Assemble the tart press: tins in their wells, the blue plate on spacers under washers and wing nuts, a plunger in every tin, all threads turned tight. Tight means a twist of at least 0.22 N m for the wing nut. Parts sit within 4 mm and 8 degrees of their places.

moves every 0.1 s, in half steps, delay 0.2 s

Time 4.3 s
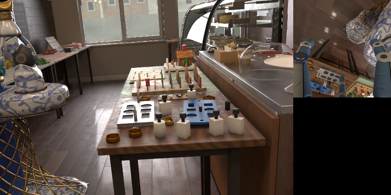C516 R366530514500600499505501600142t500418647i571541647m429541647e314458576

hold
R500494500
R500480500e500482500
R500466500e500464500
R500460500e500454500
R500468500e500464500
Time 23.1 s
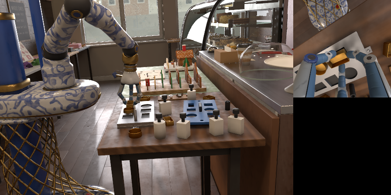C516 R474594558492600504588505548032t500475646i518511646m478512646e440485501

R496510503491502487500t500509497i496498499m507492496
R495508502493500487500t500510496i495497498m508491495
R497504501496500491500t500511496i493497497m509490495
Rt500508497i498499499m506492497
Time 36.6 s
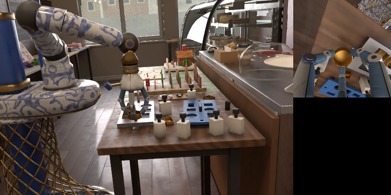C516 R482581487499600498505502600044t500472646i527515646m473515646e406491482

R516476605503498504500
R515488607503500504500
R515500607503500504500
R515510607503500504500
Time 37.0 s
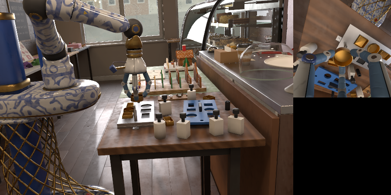C516 R484572504497600499504501600044t500472646i527515646m473515646e412484487

R516520605
R515528602501500503500
R514538599503500504500
R513548594503500504500
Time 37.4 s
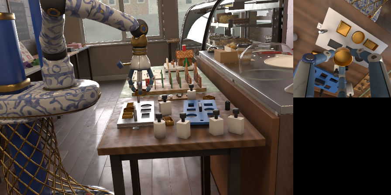C516 R489574529495600499504501600044t500472646i527515646m473515646e425482493

R511556580
R508558563502500501500
R505552539502500501500
R503540517m512494496
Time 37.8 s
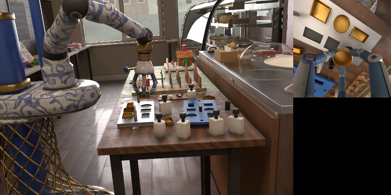C516 R492583548492600500504500600044t500472646i527515646m473515646e440486500

R500522504
R500508500
hold
R500500500
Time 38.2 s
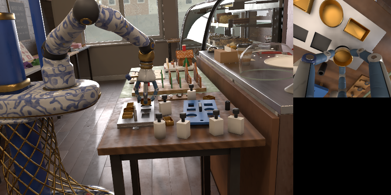C516 R492592554492600501504500600044t500472646i527515646m473516646e447491502

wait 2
R500502500
R500506500502502501500
R500508500
R500508500
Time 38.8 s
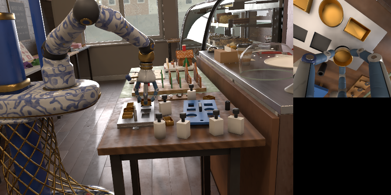C516 R492593554492600501504500600044t500472646i527515646m473516646e447492502

R503506499
R504504500
R503504499498500495500e499504497
R497506501498500490500
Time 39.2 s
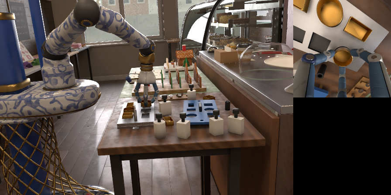C516 R493594554492600502505499600044t500472646i527515646m473516646e447493502

R496506500497500487500
R496506500498500490500
R497502501498500495500
hold
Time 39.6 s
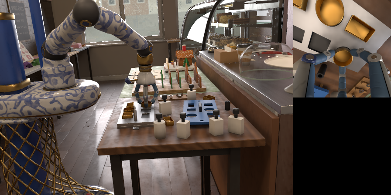C516 R493595554496600501505500600044t500472646i527515646m474516646e446492501

hold
hold
R500502500t500504499i493497498m506497498
R500504500t500501500i499500500m501500500
Rt500499500i501500500m499500500
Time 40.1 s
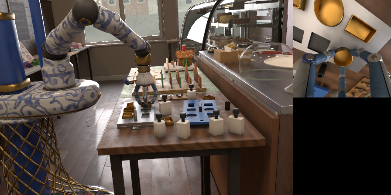C516 R492596554500600500505500600044t500472646i527515646m474516646e446492502

Rt500498500i501501500m499501500
R500498500t500498500i502501500m498501500
R500492500t500497500i502501500m498501500
R498474499t500490500i507504500m492504500
R502454501i505504500m494503500
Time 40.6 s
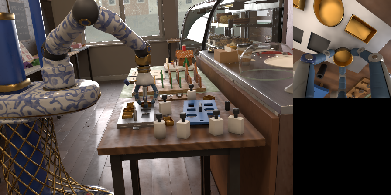C516 R492596554500600500505500600049t500469646i529516646m472517646e446492502

R519436512501508498500i504503500
R537430524500520500500m498501500
R554438534500530500500
R566450543500536500500
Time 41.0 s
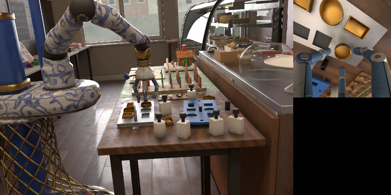C516 R494587554500600500507500600064t500460646i535520646m466520646e444487502

R575462547500538500500
R576468550498538499500
R576474550498538499500
R577476551499538497500
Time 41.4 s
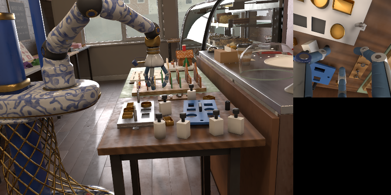C516 R507576563500600500531500595065t500459646i535520646m465520646e451485511

R580480550501538498500
R580482550501538498500
R580490550499538497500
R577494551499538497500
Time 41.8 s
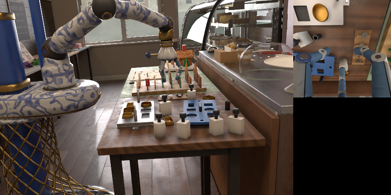C516 R523571573500600499556501583065t500459646i535520646m465520646e461488525

R563500543499530497500e538552558
R546502537499520497500e541596525
R533504519499514497500e537622503
R521504502499510497500e522604496
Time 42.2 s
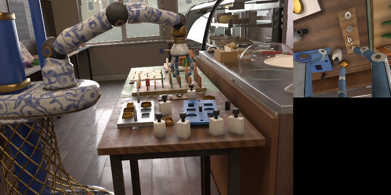C516 R538569583500600499575500566065t500459646i535520646m465520646e470497540

R510502494499506497500e506558492
Re502518496
hold
hold
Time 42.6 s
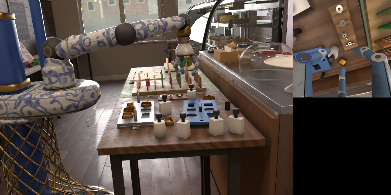C516 R543570586500600499580500560065t500459646i535520646m465520646e476516540

hold
R499500497 B500500501
R498500495 B501499503
R499500493500502500500 B501498505
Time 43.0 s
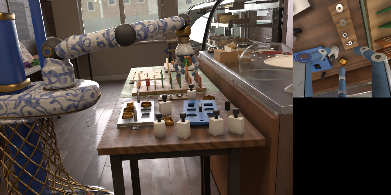C516 R543570585501600499580500560065t500459646i535520646m465520646e476516540

R500498491 B502497506
R499498488500504500500 B502497508
R498498486500504500500 B503496510
R497500483500506500500 B503495512
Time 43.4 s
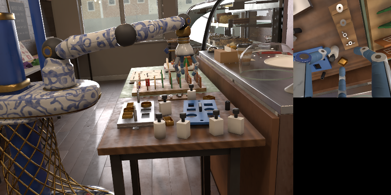C516 R543570585501600499580500560065t500459646i535520646m465520646e476516539

R497500480500506500500 B504494513
R498500479500506500500 B504494515
R498500477500506500500 B504494516
R498500474500506500500 B505493517
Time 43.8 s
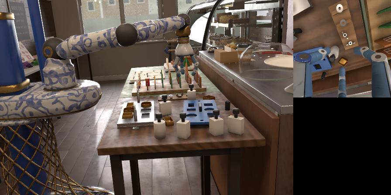C516 R542570585501600499580500560065t500459646i535520646m465520646e477516537

R497498471500506500500 B505492519
R498498470500508500500 B506492520
R497498471500510500500 B506492521
R498500470500510500500 B506491522
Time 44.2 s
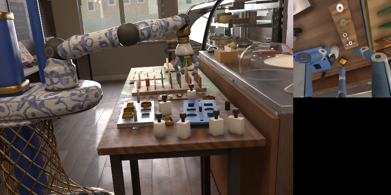C516 R543570585501600499580500560065t500459646i535520646m465520646e479516535

R497500467500510500500 B506490523
R496500464500508500500 B506490524
R498500465500510500500 B507490524
R498500465500510500500 B507490525
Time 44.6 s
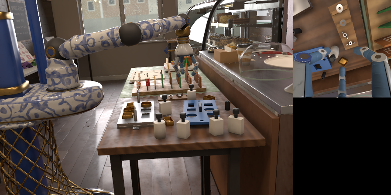C516 R542570585501600499580500560065t500459646i535520646m465520646e481515531

R497498462500510500500 B507490525
R496500464499510502500e492504471 B507490525
R496500464499510502500e492504471 B507490525
R496500464500510500500e493504470 B507490526
